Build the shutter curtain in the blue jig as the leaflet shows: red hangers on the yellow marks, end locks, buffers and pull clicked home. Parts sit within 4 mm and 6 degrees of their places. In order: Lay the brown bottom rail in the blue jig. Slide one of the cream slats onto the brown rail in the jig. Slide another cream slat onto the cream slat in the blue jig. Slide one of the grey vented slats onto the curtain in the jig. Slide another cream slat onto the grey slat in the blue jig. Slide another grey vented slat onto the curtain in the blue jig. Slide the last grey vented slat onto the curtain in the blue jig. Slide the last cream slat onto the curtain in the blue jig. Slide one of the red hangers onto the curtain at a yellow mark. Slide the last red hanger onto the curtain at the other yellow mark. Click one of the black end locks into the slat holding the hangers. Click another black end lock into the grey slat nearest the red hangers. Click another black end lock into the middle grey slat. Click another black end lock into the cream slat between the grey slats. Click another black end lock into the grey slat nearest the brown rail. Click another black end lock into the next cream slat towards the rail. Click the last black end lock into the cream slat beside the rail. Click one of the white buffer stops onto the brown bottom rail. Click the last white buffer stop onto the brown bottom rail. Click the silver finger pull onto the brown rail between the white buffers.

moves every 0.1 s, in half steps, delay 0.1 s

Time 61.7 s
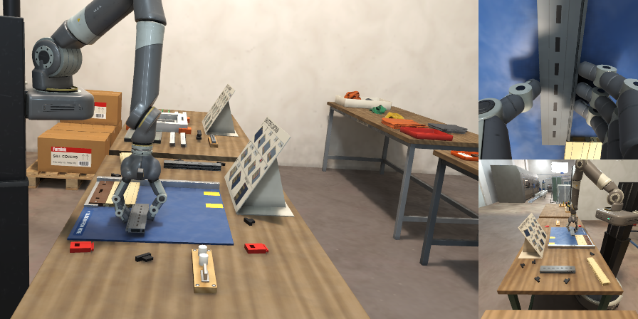C514 R437631599500600494401499489047t500464676i530534678m500535678r470535678e428468631

R500488494t500497500i500504500m500504500r500504500
R502476484t500493500i500507500m500507500r500507500
R508478464498502500500r500505500
R515488444494500498500
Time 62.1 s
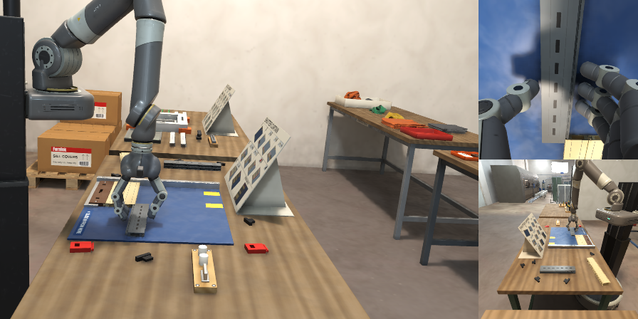C514 R437629598500600494401499489055t500460676i530539679m500539678r470539678e427466633

R521496422492500498500
R525494404490500500500
R527492398488498500500
R529494402488498498500
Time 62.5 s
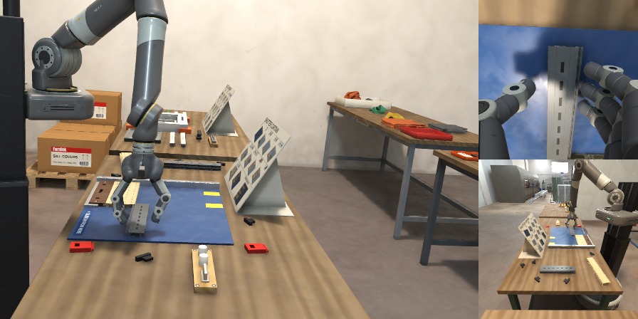C514 R441627581501599489401499489063t500456676i530542679m500542678r470542678e430470632

R523498414490500498500
R521502432492500498500
R525512460
R522522482
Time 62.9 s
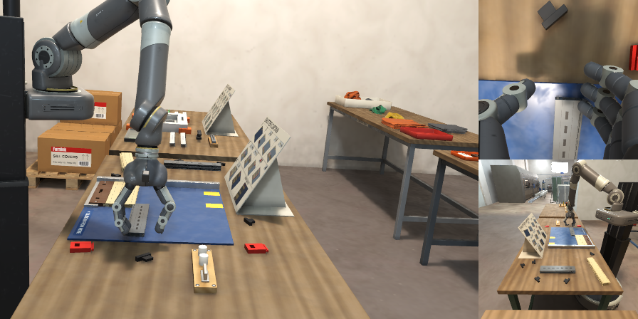C514 R447626562502598482401500489063t500456676i530542679m500542678r470542678e433476628

R514518504
R504508524
R495502544502500500500
R493500560504500500500
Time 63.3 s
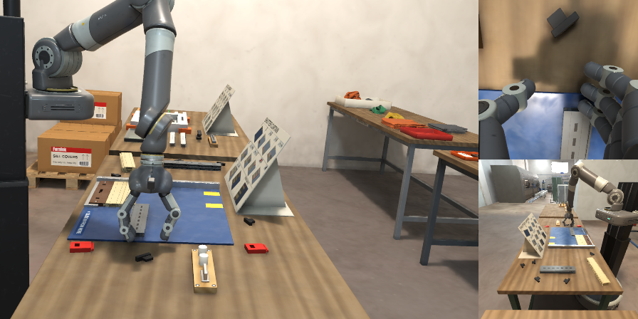C514 R450630562502598481401500489063t500456676i530542679m500542678r470542678e435479628

R493502580506500500500
R489502596510500502500e490472524
R487502602510500502500e490472524
R487502600510500500500e494478528
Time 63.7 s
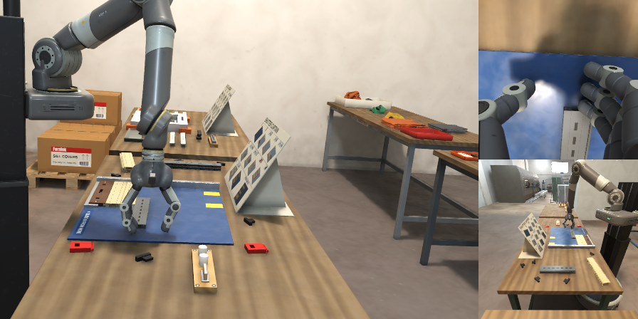C514 R448630579501599486401500489063t500456676i530542679m500542678r470542678e433474633

R489504602512500500500e494480530
R489504602512500502500e494484528
R489502594510500502500
R491502582510500502500
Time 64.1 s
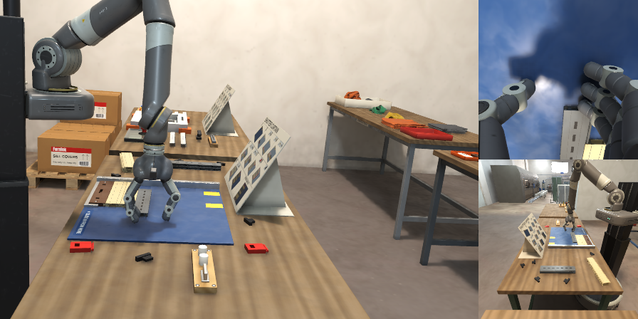C514 R446631602501600494401500489063t500456676i530542679m500542678r470542678e432469639

R493502558508500502500
R496502534
R498500522504500500500
R498500516
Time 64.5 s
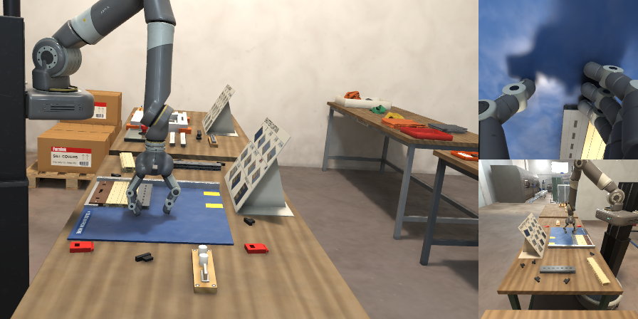C514 R444631616500600498401500489063t500456676i530542679m500542678r470542678e431467643

R498500508
hold
R500500502
Rr500501500
R500498500
R502490492
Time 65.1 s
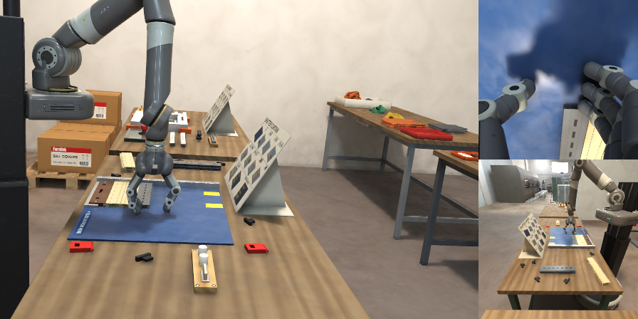C514 R444631618500600500401500488063t500456676i530542679m500542678r470542678e431467643

R502480484
R502468488500496500500
R502460502500488500500
R504466522500472500500
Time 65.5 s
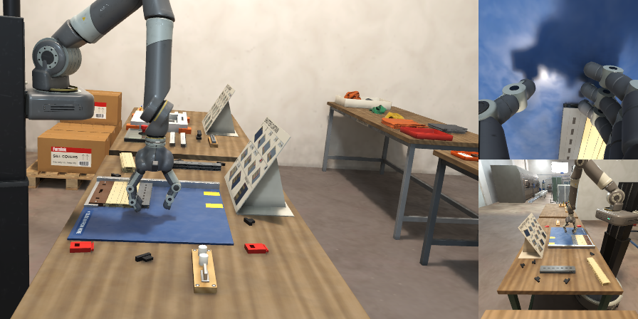C514 R444627616500600500401500487063t500456676i530542679m500542678r470543678e429464646

R506480540500452500500
R509486558500430500500
R509486574500414502500
R505486584500404502500
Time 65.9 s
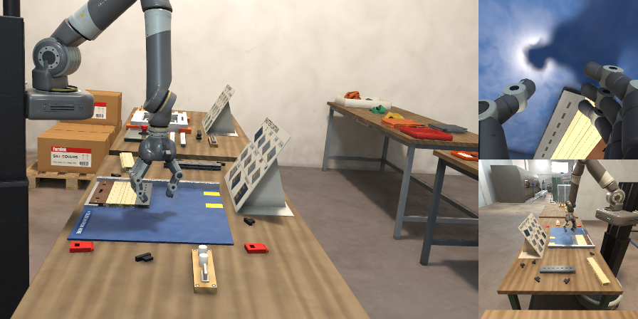C514 R446621624501600500412501452063t500456676i530542679m500542678r470543678e425459651

R503488586500402500500
R499492584500402500500
R495494584500404500500
R491496586502404500500
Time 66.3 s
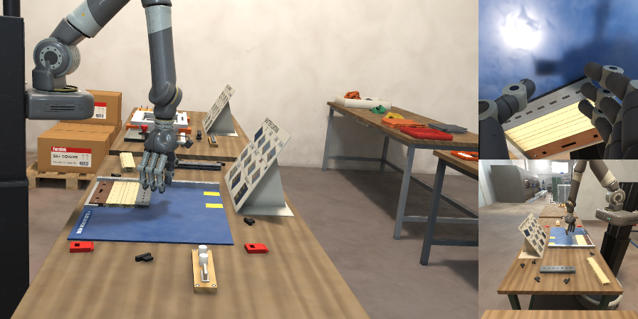C514 R446618643500600499470499405063t500456676i530542679m500542678r470543678e421455659

R487496586502404500500
R485496584500404500500
R483498584500402500500
R483500586500402502500
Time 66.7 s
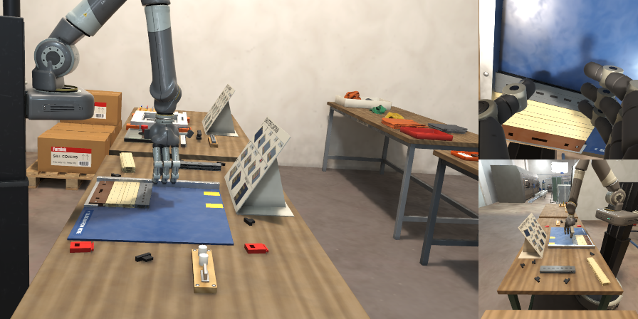C514 R444617662500600499544499410063t500456676i530542679m500542678r470543678e418453666

R481500582502404502500
R479500580502404500500
R477500580500404500500
R475502580500404500500
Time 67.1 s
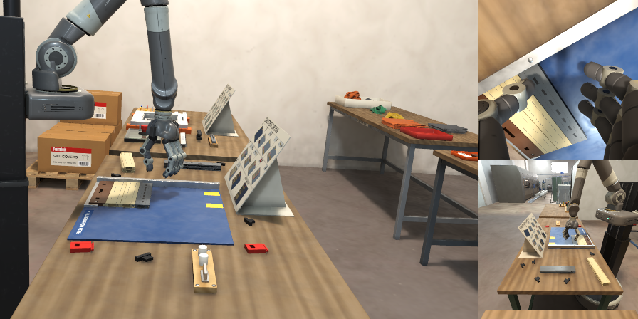C514 R439617681500600500594500466063t500456676i530542679m500542678r470543678e415453675

R473502580500404500500
R473502578502404502500
R471502576500404502500e498506524
R469502574500404500500e496506526
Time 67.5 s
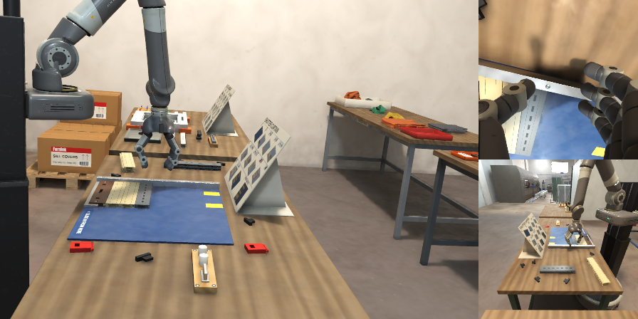C514 R433618699500600500591500541063t500456676i530542679m500542678r470543678e413453684

R467502574502404500500e494506528
R467502574502404500500e496508528
R467502572500404500500
R463502572500404500500
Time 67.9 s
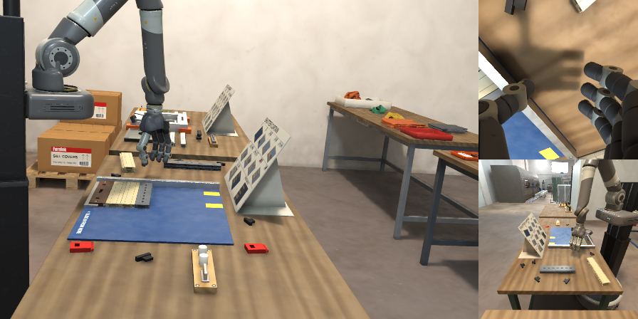C514 R426618715500600500537500593063t500456676i530542679m500542678r470543678e411455691

R461502570500404500500
R459502569500402500500
R457502567500402502500
R455502567500404502500
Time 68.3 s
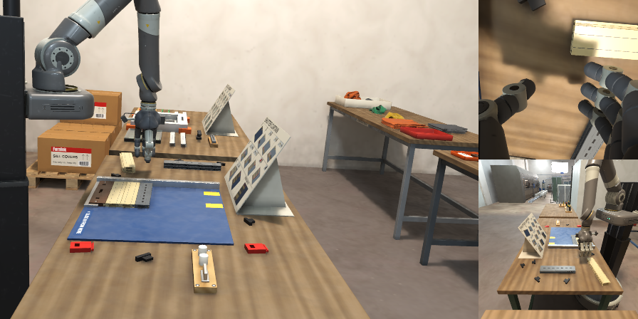C514 R418619731500600500462501592063t500456676i530542679m500542678r470543678e411457697

R451504565502404500500
R447504563502402500500
R445502561500404500500
R447502557500412500500
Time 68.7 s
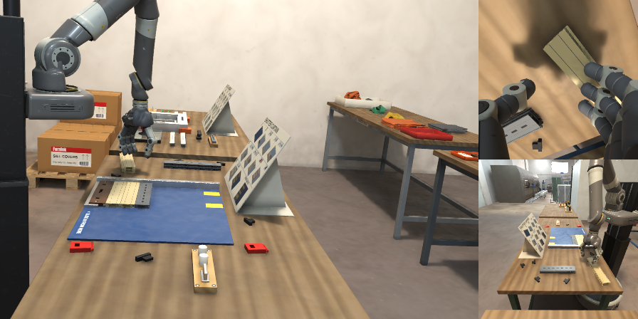C514 R407620746500600500408500540063t500456676i530542679m500542678r470543678e413462702

R451504549502422500500
R462504536502442500500
R476502522500464500500
R488500510500482500500
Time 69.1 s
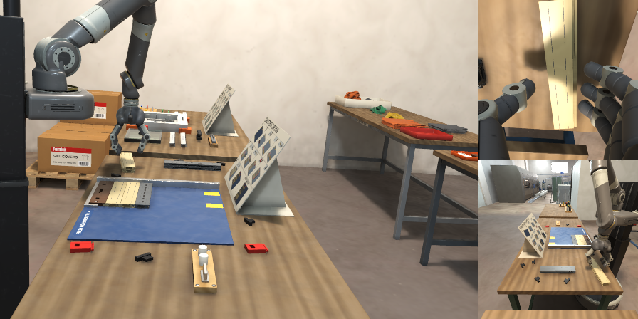C514 R396620757500600500402500482063t500456676i530542679m500542678r470543678e413467709

hold
hold
hold
R500514500
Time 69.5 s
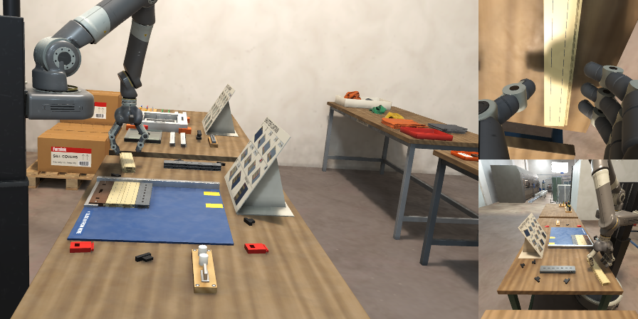C514 R394620759501600500404500474063t500456676i530542679m500542678r470543678e413468710

R500528500
R500538500
R498542500
R498534500
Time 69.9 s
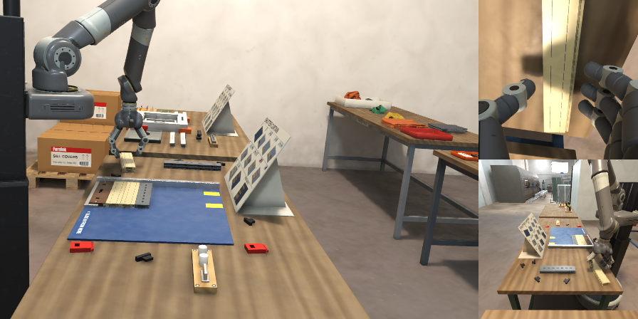C514 R395626759500600500403500474063t500456676i530542679m500542678r470543678e413471713

R500522498
R502510498
hold
hold
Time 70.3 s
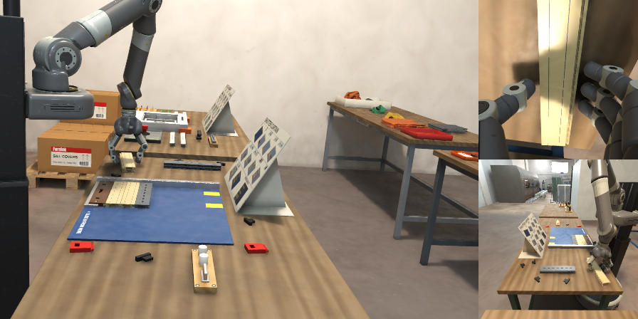C514 R394632758500600500403500474063t500456676i530542679m500542678r470543678e413475717

Rt500504500i500495500m500495500r500496500
Rt500510500i500489500m500489500r500489500
Rt500505499i500497499m500497499r500498499
Rt500502500i500497500m500497500r500498500
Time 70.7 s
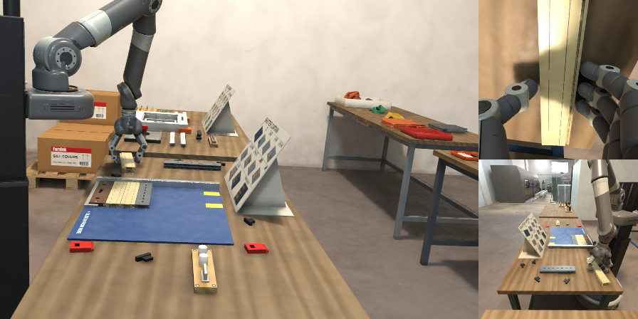C514 R394631758500600500403500474052t500461676i530536679m500536678r470537678e413475717

Rt500502500i500498500m500498500r500499500
Rt500509498i500494499m500494499r500494499
Rt500503500i500497500m500497500r500497500
Rr500499500
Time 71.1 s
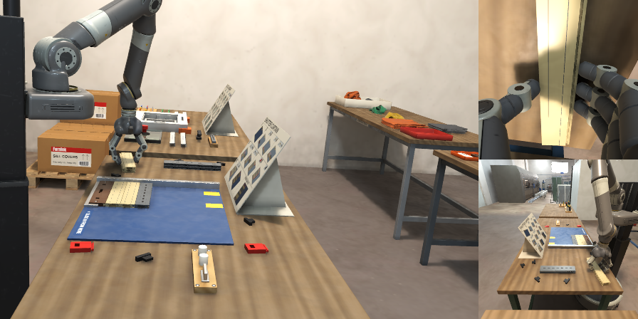C514 R394631758500600500403500474047t500464675i530534678m500534678r470535677e413475717

Rt500508499i500495499m500495499r500497500
Rt500515496i500492498m500492498r500493499
R500498500t500518495i500491497m500491497r500492498
R500486500i500490498m500490498r500491498
R502472498500502502500t500516496
R510470490500512502500i500491498r500492498
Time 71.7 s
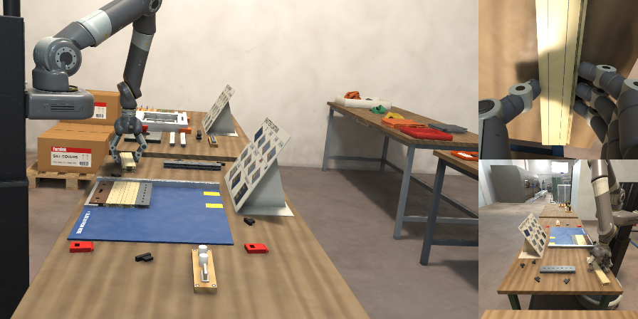C514 R394630759500600500403500474046t500465675i530533678m500534678r470534678e413474716

R520472480500528500500t500515496m500491498r500493499
R536476466500552500500
R551476453498572500500
R561478439498586502500
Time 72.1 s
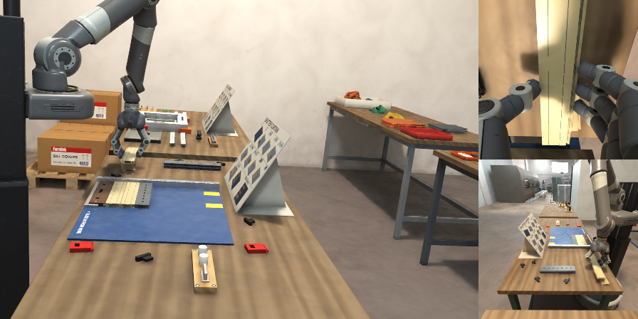C514 R399624754500600500400500497046t500465675i530533678m500534678r470534678e414468709

R565480431500596502500
R559484425500598500500e503470448
R555486421498596500500t500514497i500492499e503474450
R553490419498596502500e501476456
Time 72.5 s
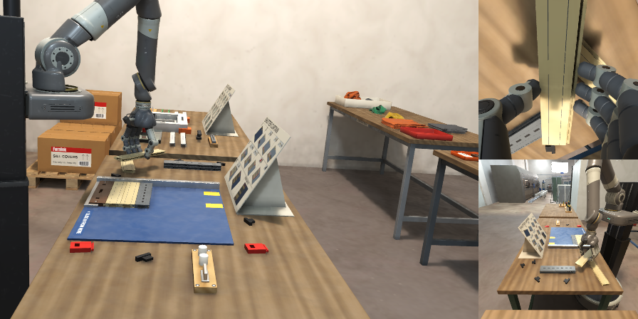C514 R413619739499600500423499564046t500465675i530533678m500534678r470534678e414460698

R551492417498598502500m500492499e499480458
R547496415498598500500i500492498e501482460
R545496415500598500500e501484460
R541496413500598500500t500513497r500494499
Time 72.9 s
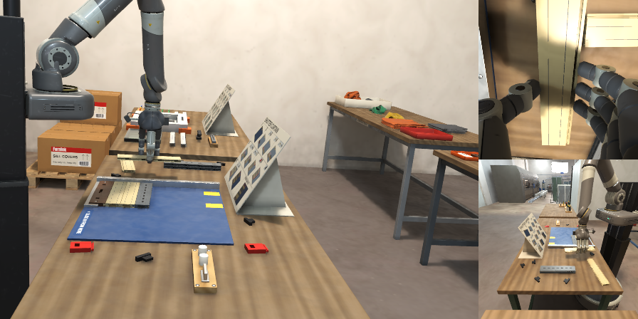C514 R424618721498600500489500599046t500464676i530533678m500534678r470534678e414456688

R539498412500596500500t500512497i500493498
R537500410500596500500m500493498
R535500410500598502500
R533498410500598500500
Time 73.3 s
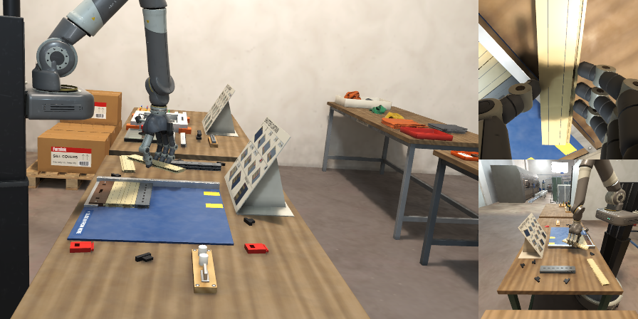C514 R433617701499600502562499579046t500464676i530533678m500534678r470534678e415453679

R533498408500598500500
R529498410500596500500
R529500410500596500500
R527500408500598498500
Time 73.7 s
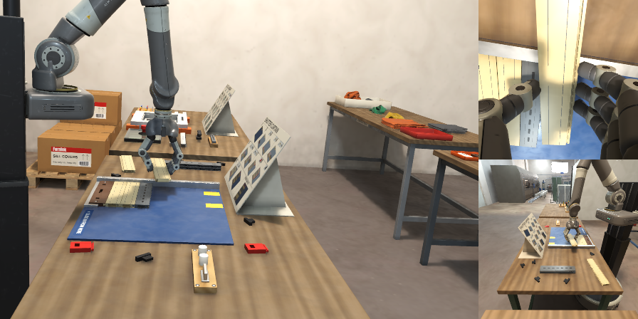C514 R440617680500600503599500513046t500464676i530533678m500534678r470534678e417452667

R525500408500598498500
R521498410500596498500
R521500410500596498500
R519500410500598500500
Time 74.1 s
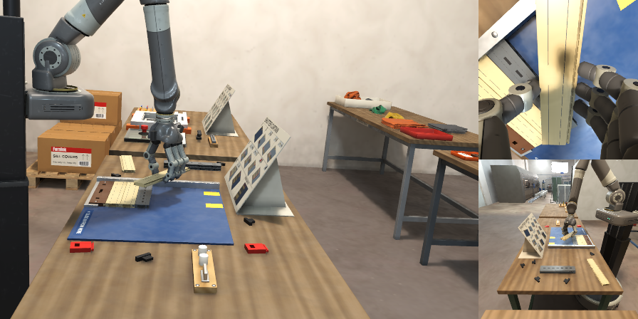C514 R446617660503600502580499440046t500464676i530533678m500534678r470534678e418453657

R517500408500598500500
R515502408498596498500
R511504408498596498500
R511506406498598498500
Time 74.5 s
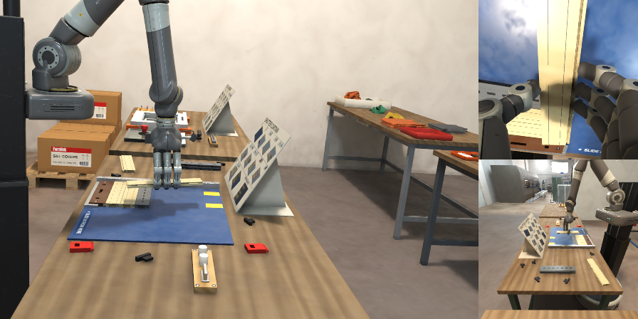C514 R450617639504600500516499401046t500464676i530533678m500534678r470534678e419454650

R507508404498598500500
R503510402498596500500e524524484
R501512402498596500500
R495516400498594500500
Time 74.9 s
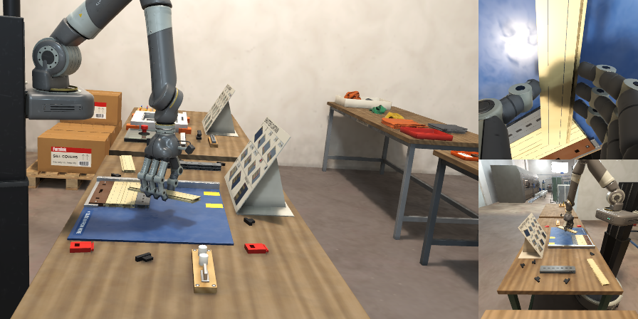C514 R451619618503600496442499418046t500464676i530533678m500534678r470534678e424458647

R491520404496588498500
R491518420496572498500
R491518440498554500500
R492526468498532500500
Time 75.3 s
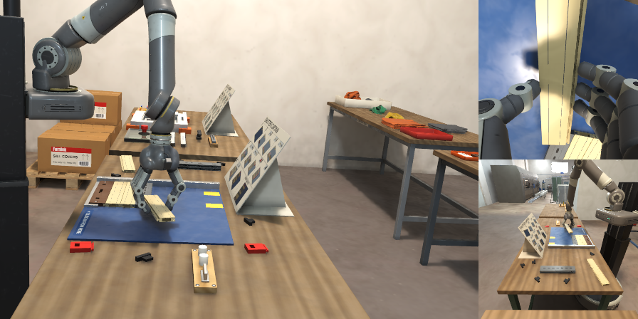C514 R450623597500600494404499472046t500464676i530533678m500534678r470534678e431467643

R496536494498514500500
R498530510
R498518516500500500500
R496508512
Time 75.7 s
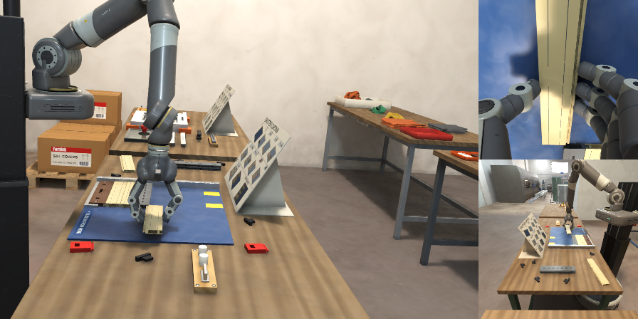C514 R449630594499600494401498488046t500464676i530533678m500534678r470534678e435473640

hold
hold
hold
R500500506500504498500
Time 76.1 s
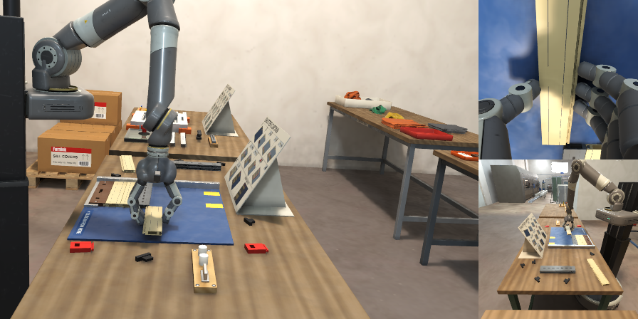C514 R448631595499600494401498488046t500464676i530533678m500534678r470534678e435473640

R500502514502504496500
R498502516502502498500
R496502516
R498500518
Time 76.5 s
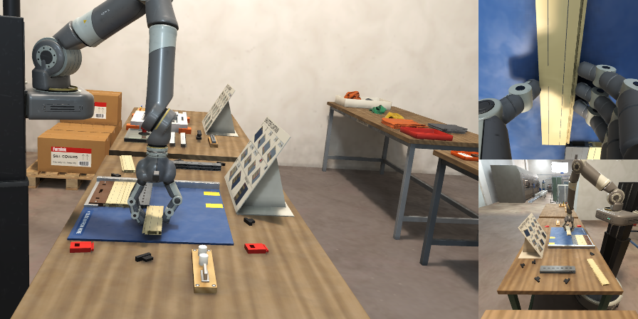C514 R448631597500600495400500490046t500464676i530533678m500534678r470534678e434472639

R500500516
R500500510
hold
hold
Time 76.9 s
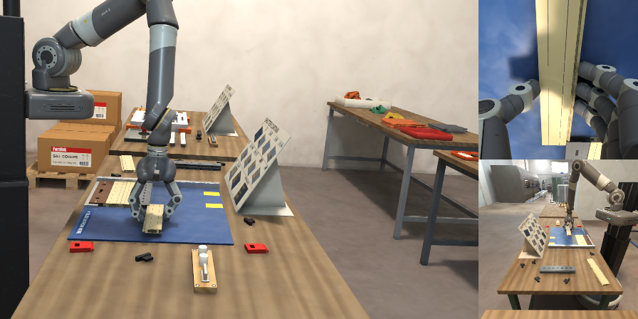C514 R448631600500600495400500490046t500464676i530533678m500534678r470534678e434472641

hold
Rt500506498i500497499m500496499r500497499
R500500502t500501500i500499500m500499500r500499500
Rt500499500i500501500m500502500r500502500
R500498500t500498500i500503500m500503500r500503500
R500486492t500497500i500504500m500504500r500504500
